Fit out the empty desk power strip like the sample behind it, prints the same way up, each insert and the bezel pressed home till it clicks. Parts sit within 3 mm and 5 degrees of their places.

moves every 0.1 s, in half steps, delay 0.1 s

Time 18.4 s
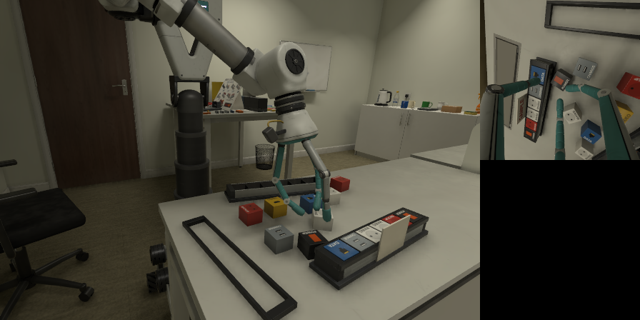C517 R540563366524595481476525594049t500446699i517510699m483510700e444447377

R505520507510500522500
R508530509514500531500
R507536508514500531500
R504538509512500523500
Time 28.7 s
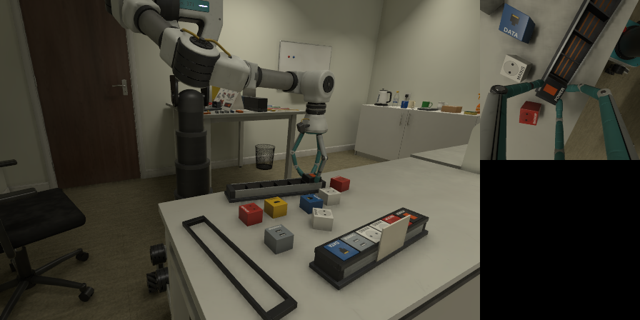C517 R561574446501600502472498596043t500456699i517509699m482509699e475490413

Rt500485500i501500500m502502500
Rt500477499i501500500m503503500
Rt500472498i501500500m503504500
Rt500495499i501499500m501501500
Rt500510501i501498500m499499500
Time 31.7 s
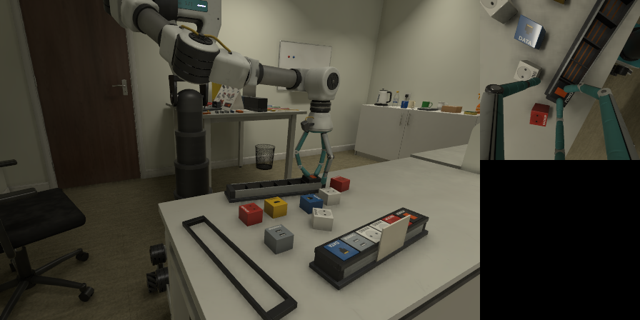C517 R563572440502600501473500596045t500446699i515507697m485508697e476489413

Ri500507505m496504505
R497530498
R495506497
R495476497
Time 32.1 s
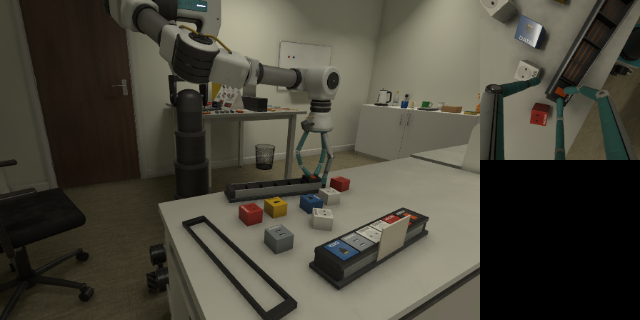C517 R564572440502600501473500596043t500446699i510509698m486508698e476488413

R496454500i511500501m496502500
R496438500497502498500i513497499
R478446490496512484500i505497498m500499498
R457466470495528469500i499500500m501499500
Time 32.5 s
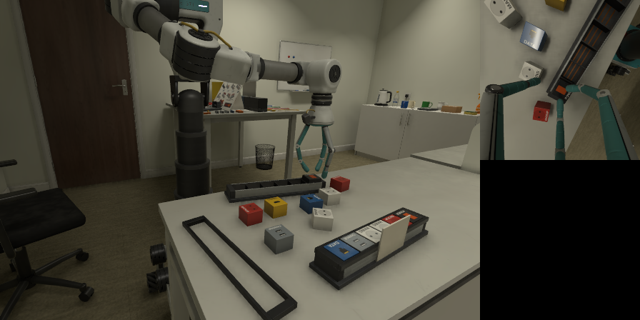C517 R563564440502600500474501596053t500446699i521510700m482511699e473486408

R428484445495548458500i496500500
R406494427498564455500i497500500
R396498417502574460500
R396500412507576467500
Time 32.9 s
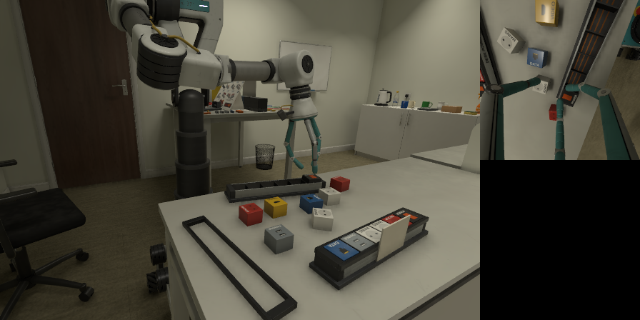C517 R552561429526596492506506600050t500446699i518510700m483510700e445496396

R401500412512576479500
R403502412516576488500
R408502412516576496500
R409504413517576498500
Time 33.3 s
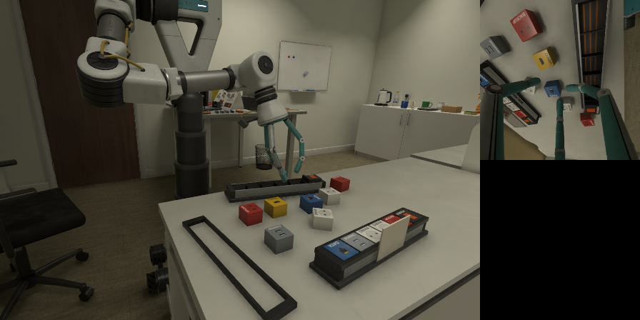C517 R534561412533593486551495586050t500446699i518510700m483510700e422503395

R417506420516570500500
R427508430515560502500
R447508451511542504500
R467508469509528505500
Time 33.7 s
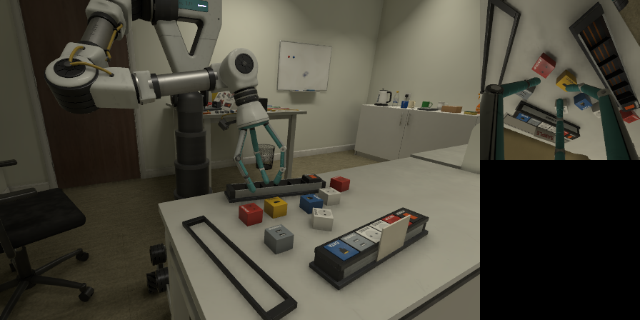C517 R519562397527595483582487556050t500446699i518510700m483510700e410505396

R487506486
R496502495
hold
hold
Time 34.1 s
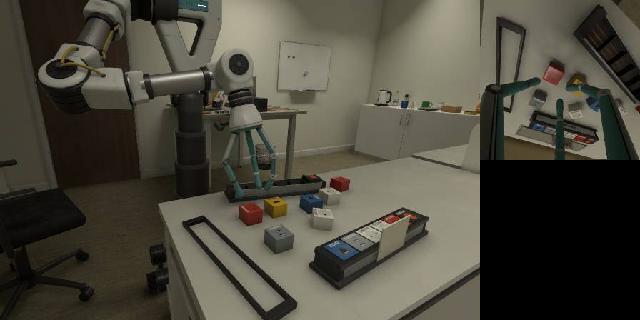C517 R515564394523596484586487549050t500446699i518510700m483510700e409505396

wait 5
R503500502
hold
hold
R501498503
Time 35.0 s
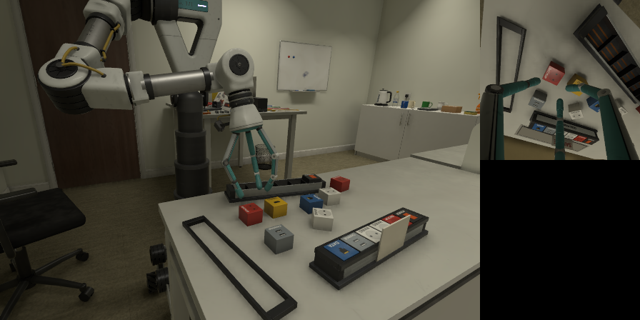C517 R516564394523596484586487549050t500446699i518510700m483510700e409505396

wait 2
R503510499510500515500
R505524499519500527500
R509534496523502532500
R507540500523502532500
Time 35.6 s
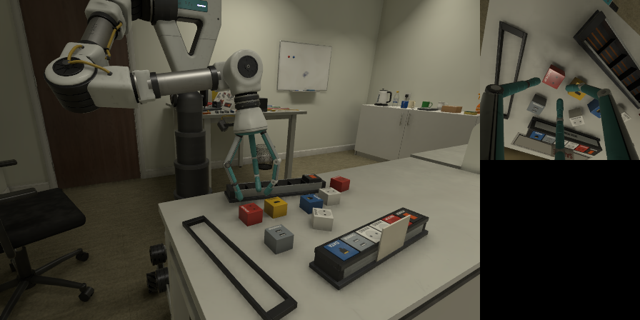C517 R515568394511599492588494548050t500446699i518510700m483510700e417504395

R503540502516500523500
R502538504510500515500e531496499
R501534503
R500526500
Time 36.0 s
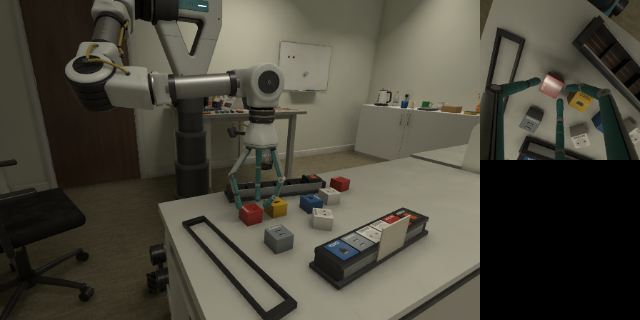C517 R515575394500600500588500547050t500446699i518510700m483510700e424503395

R497518501
R497510501
hold
hold
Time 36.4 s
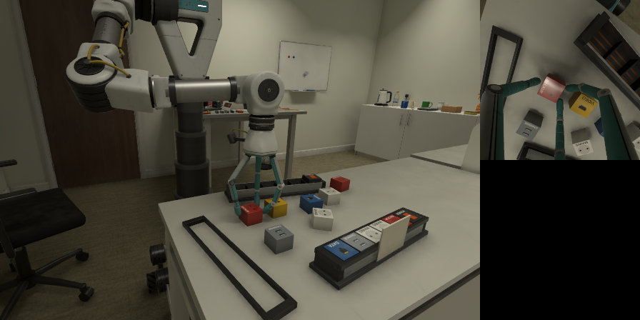C517 R515578394500600500588500547050t500446699i518510700m483510700e423504395

hold
Rt500511501
hold
Rt500509500
Rt500505499
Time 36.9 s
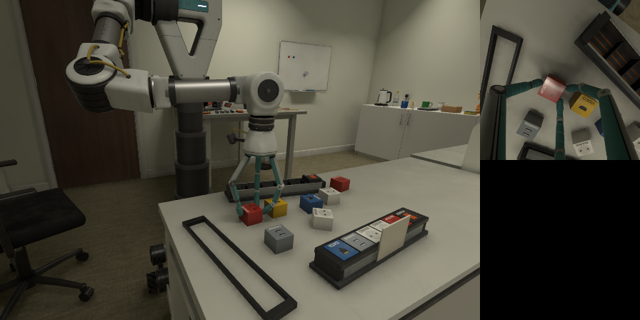C517 R515578394500600500588500547044t500454700i518510700m483510700e423504395

Rt500507499i499499500
Rt500509499i499498500m500498499
Rt500509499i499496500m500497499
Rt500509499i499494499m500495499
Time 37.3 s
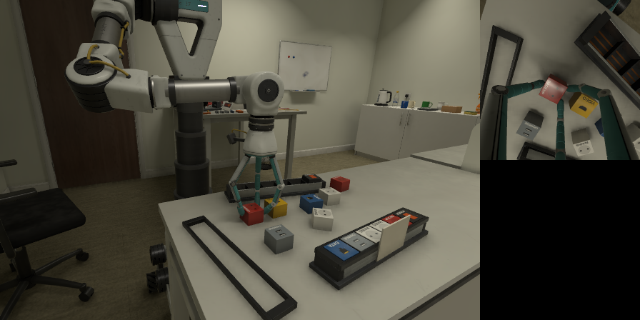C517 R515578394500600500588500547043t500458699i517512700m482512700e423504396

Ri499493499m501493499
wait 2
R499466502
R499436502
R502414501
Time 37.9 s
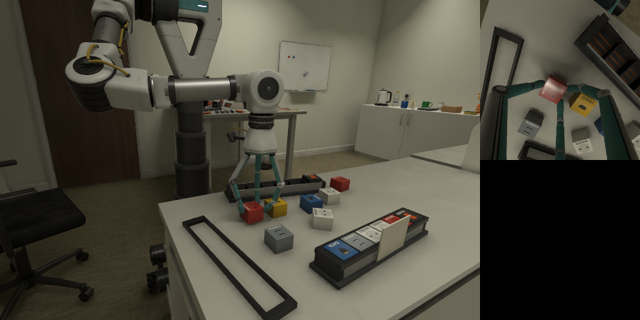C517 R515573394500600500588500547043t500458699i517511700m482511700e423503394

R501416505498502499500
R507430520491516488500
R516448540487536474500
R532470565487564462500
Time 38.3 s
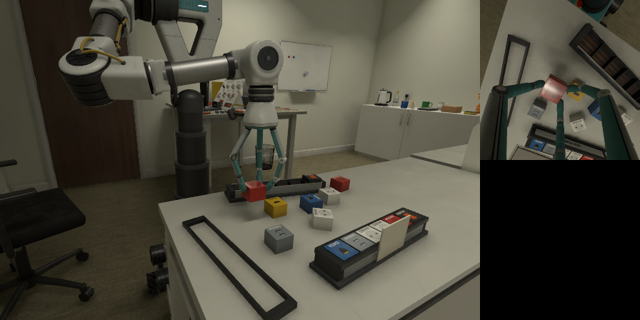C517 R516560396507600495592496539043t500458699i517511700m482511700e421502393

R550484582494586455500
R562492589507598456500
R567496587519600460500
R570496582528600468500
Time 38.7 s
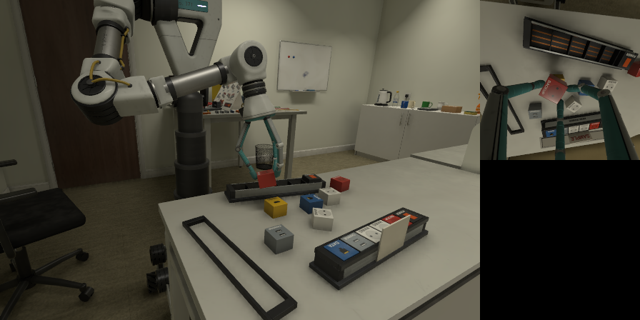C517 R527558410528595487594470484043t500457699i517511700m482511700e422516408

R571500581534600478500
R576502581534600490500
R579506583531600502500
R581510579520594516500
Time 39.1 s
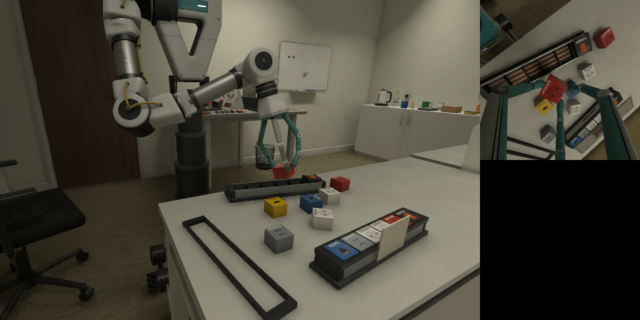C517 R541559425528595489562473427043t500457699i517511700m482511700e438526430

R578514573508584530500e657472596
R567514560495562541500e656444562
R552514542488542544500e635424523
R529508521489522531500e588440500
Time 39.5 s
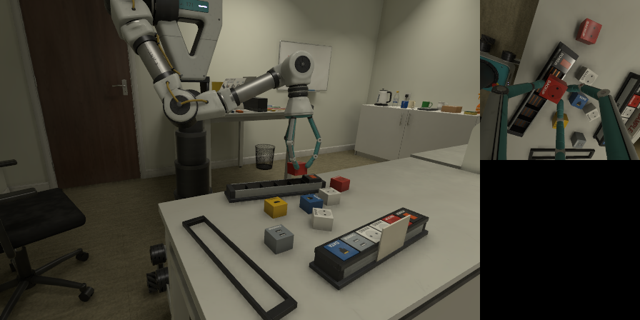C517 R551562435504599484532483407043t500457699i517511700m482511700e459522442

R510502506494510515500e539468493
hold
hold
hold
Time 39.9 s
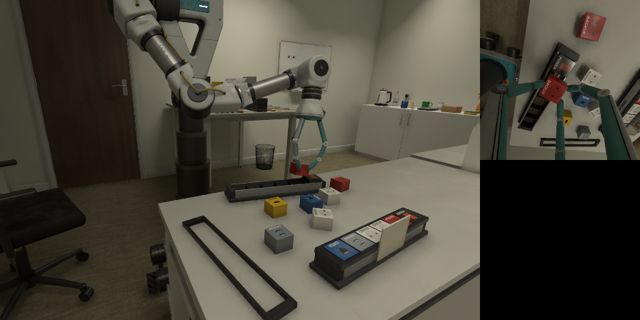C517 R553562436492598480527483405043t500457699i517511700m482511700e470514442

hold
hold
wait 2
R497498501
hold
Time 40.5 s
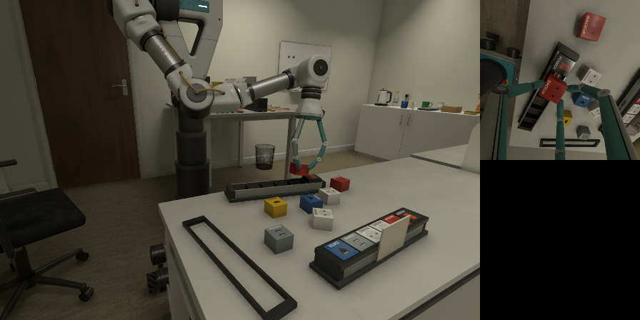C517 R553562436493598480528483405043t500457699i517511700m482511700e470514442

hold
hold
R501510503500498500500e500498493
R500520504e496498486
R501526503498498499500e496498484
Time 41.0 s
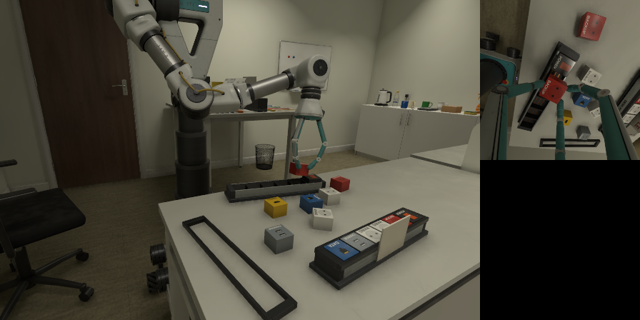C517 R553564436493598480528483406043t500457699i517511700m482511700e470514441

R499526502e496498484
R497518505e496496484
R497512510502500501500e498494483
R502506504512500503500e507486476
